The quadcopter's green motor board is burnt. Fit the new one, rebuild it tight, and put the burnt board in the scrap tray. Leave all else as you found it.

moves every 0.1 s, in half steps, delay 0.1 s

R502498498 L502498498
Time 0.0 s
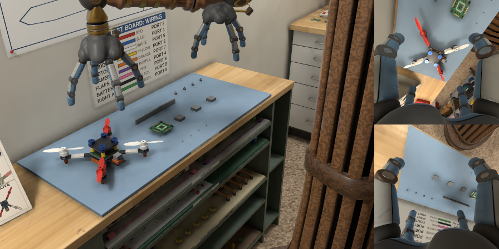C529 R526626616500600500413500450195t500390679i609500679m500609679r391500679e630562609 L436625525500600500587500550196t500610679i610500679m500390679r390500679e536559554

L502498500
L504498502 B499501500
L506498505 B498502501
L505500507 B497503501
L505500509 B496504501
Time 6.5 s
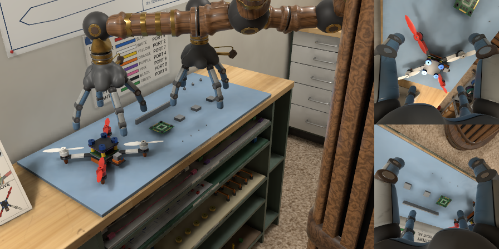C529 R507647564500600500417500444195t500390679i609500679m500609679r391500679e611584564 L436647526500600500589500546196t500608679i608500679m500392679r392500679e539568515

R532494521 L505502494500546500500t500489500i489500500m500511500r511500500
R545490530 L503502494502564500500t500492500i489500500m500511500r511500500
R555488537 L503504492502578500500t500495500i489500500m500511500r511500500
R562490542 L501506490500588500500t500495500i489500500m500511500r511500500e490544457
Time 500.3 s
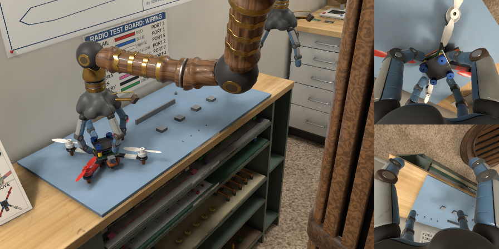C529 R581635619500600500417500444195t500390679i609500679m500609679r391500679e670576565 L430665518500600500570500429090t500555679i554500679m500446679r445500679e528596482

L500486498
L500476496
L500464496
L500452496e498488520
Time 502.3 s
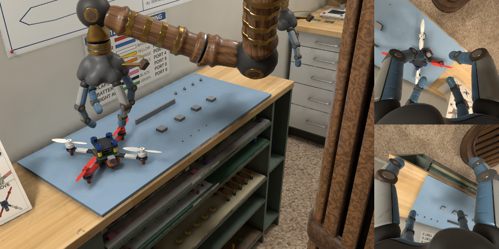C529 R581635619500600500417500444195t500390679i609500679m500609679r391500679e670576565 L443628493500600500569500428090t500555679i554500679m500446679r445500679e542590491

hold
hold
hold
L496506502500502500500t500496500i496500500m500504500r504500500e499494510
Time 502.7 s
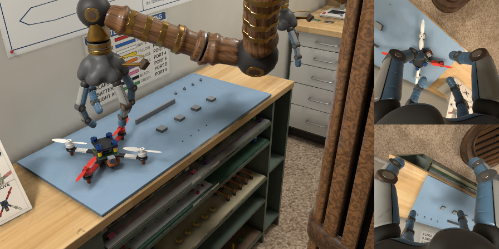C529 R581635619500600500417500444195t500390679i609500679m500609679r391500679e670576565 L443628493500600500569500427090t500555679i554500679m500446679r445500679e542589492

L493514509500504500500t500491500i491500500m500510500r510500500e500484520
L488524519500508500500t500488500i488500500m500512500r512500500e501472536
L481536530500512500500t500488500i488500500m500512500r512500500e499458552
L474552544500516500500t500488500i488500500m500512500r513500500e493452558
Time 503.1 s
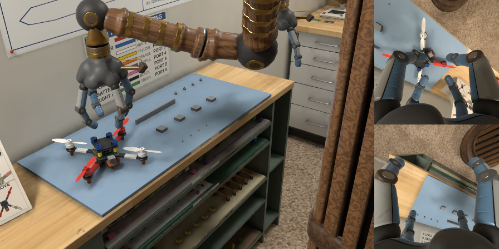C529 R581635619500600500417500444195t500390679i609500679m500609679r391500679e670576565 L441633497501600500565500424070t500545679i545500679m500455679r455500679e542586496

L469564555500518502500t500488500i488500500m500512500r513500500e485470535
L466568559500520502500t500499499i498500499m500502499r503500499e477496508
L467566553500520502500t500495498i493500497m500507497r507500497e472508495
L472556546502516502500t500496500i496500500m500504500r504500500e474506496
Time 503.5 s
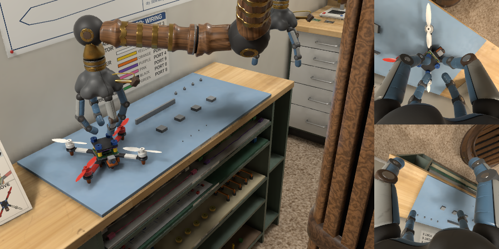C529 R581635619500600500417500444195t500390679i609500679m500609679r391500679e670576565 L433648511501600499553499415050t500535678i535500678m500466678r466500678e536580504

L479544536502512502500t500498500i497500500m500503500r503500500e478504498
L486530525502508502500t500497499i495500498m500505498r506500498
L493518513t500499501i498500501m500501501r501500501
L496506504t500498500i498500500m500502500r502500500
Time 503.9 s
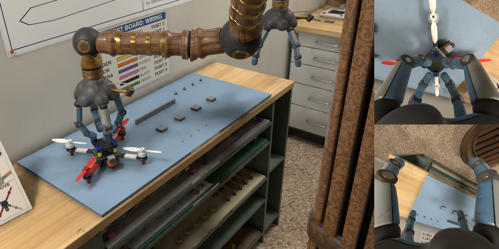C529 R581635619500600500417500444195t500390679i609500679m500609679r391500679e670576565 L430655517501600499547499412041t500531677i529500677m500471677r471500677e533581503

Lt500501501i503500502m500498502r498500502
Lt500499500i499500500m500501500r502500500
L500500498t500500501i500500501m500500501r499500501
hold
Lr499500500
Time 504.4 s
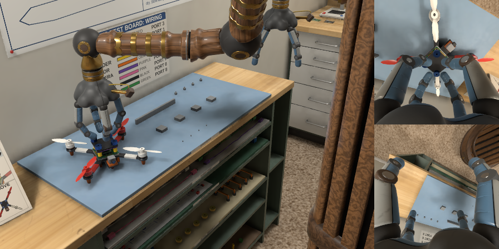C529 R581635619500600500417500444195t500390679i609500679m500609679r391500679e670576565 L430656517500600500547500412040t500530679i530500679m500470679r471500679e533581503

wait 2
L500504496
L500512496
L498516498
L498518498
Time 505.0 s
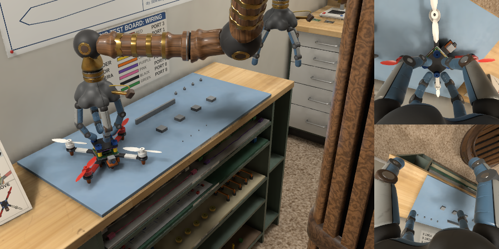C529 R581635619500600500417500444195t500390679i609500679m500609679r391500679e670576565 L430657517500600500547500412040t500530679i529500679m500470679r471500679e533581503

L500518496
L500514496
L500506498502498500500
L500502496502494500500
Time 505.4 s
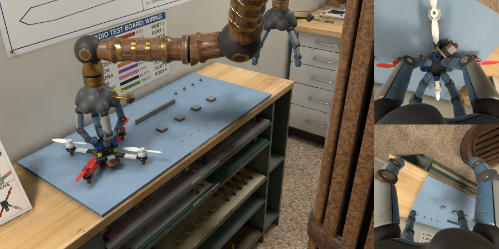C529 R581635619500600500417500444195t500390679i609500679m500609679r391500679e670576565 L430661517501600500548500412040t500530679i529500679m500470679r471500679e532582502

L498500496500488500500
L498498496500482500500
L498498498500478500500
L498500498500476500500e496482518
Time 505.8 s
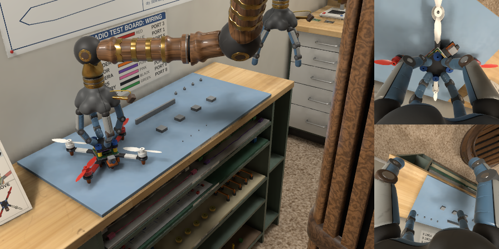C529 R581635619500600500417500444195t500390679i609500679m500609679r391500679e670576565 L430661517500600500555500416040t500530679i529500679m500470679r471500679e532581503

L498500496500474500500
L500498496500470500500
L498498496500470500500i500499500
L498500496500470500500
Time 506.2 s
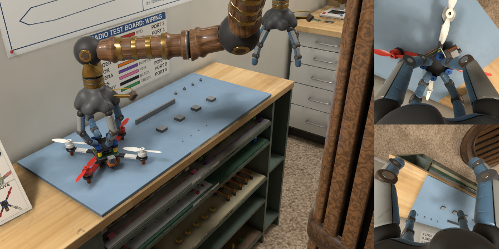C529 R581635619500600500417500444195t500390679i609500679m500609679r391500679e670576565 L430661517500600501573500431040t500530679i530502679m502470679r470499679e532577507

L498500496500470500500m499500499
L498500496500472500500
L498500496500476500500r500503500
L498498496500480500500m498500500e493484515
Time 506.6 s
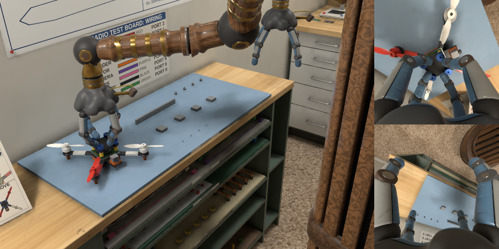C529 R581635619500600500417500444195t500390679i609500679m500609679r391500679e670576565 L429661517500600501585500448040t500530679i530501679m501470678r470499679e532575509

L500498496500486500500
L500500496500492500500
L498498498500496500500
L498498498
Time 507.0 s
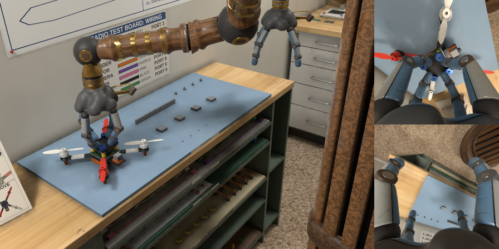C529 R581635619500600500417500444195t500390679i609500679m500609679r391500679e670576565 L429661517500600501590500456040t500530679i530500679m500470679r470500679e532573511

L500500498500508500500
L500500496500516500500
L500500496500518500500
L500498498500516500500
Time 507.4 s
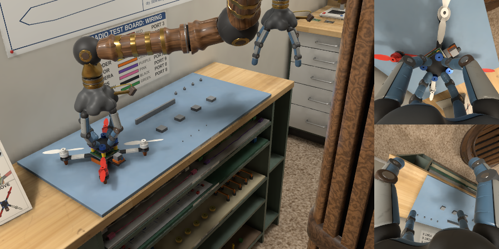C529 R581635619500600500417500444195t500390679i609500679m500609679r391500679e670576565 L429661517500600500587500451040t500530679i530500679m500470679r470501679e532574510

L500498498500510500500r500499500
hold
hold
hold
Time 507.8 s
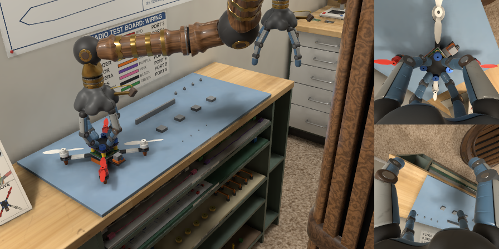C529 R581635619500600500417500444195t500390679i609500679m500609679r391500679e670576565 L429661517500600500583500444040t500530679i530500679m499470679r470500679e532575509

hold
L498496498
L498490498
L500480496
L500470496t500502500i502500500m501498501r498500500
L505456494t500508500i508500500m501492501r492500500
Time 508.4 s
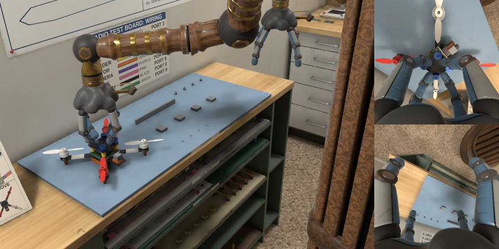C529 R581635619500600500417500444195t500390679i609500679m500609679r391500679e670576565 L429659517500600500583500444040t500530679i530500679m499470679r470500679e532575509

L511446489t500513500i513500500m500487500r487500500e508482517
L522440480t500516500i517500500m500483500r483500500
L535438469t500517500i519500500m500481500r481500500
L546442460
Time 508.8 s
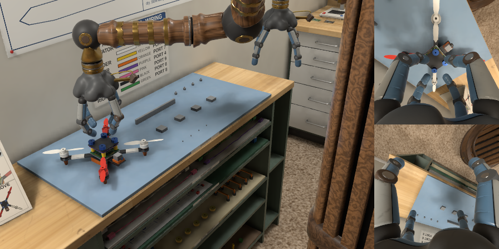C529 R581635619500600500417500444195t500390679i609500679m500609679r391500679e670576565 L433646514500600501583501444070t500545679i544500679m500456679r456500679e538572511

L554446455
L555450453e542492500
L550456456
L541464466
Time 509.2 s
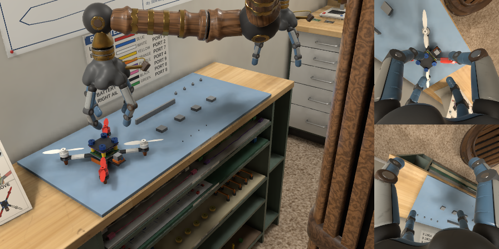C529 R581635619500600500417500444195t500390679i609500679m500609679r391500679e670576565 L443635506499600501583501444089t500554679i555500679m500445679r445500679e547572511

L531472473
L520480480
L513488487
L505496492
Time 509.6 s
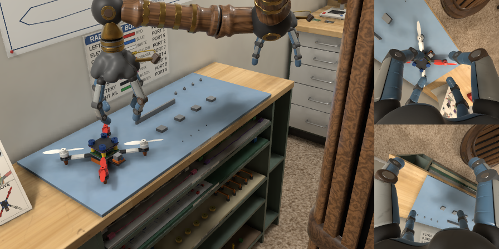C529 R581635619500600500417500444195t500390679i609500679m500609679r391500679e670576565 L450629500499600501583501444090t500554679i555500679m500445679r445500679e553571510

L501500494
hold
hold
hold
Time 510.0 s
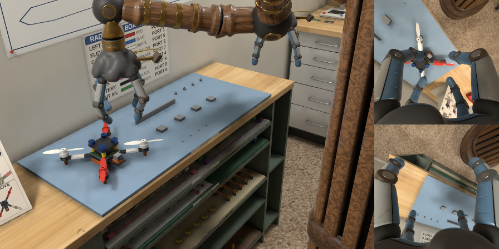C529 R581635619500600500417500444195t500390679i609500679m500609679r391500679e670576565 L451628500500600500583500444090t500554679i555500679m500445679r445500679e553571510

hold
hold
hold
hold
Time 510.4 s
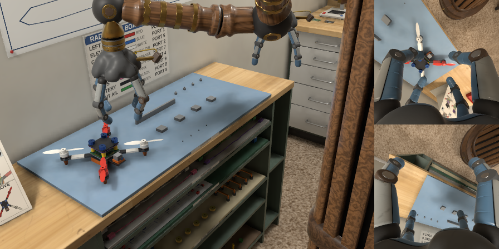C529 R581635619500600500417500444195t500390679i609500679m500609679r391500679e670576565 L451628500500600500583500444090t500554679i555500679m500445679r445500679e553571510

done
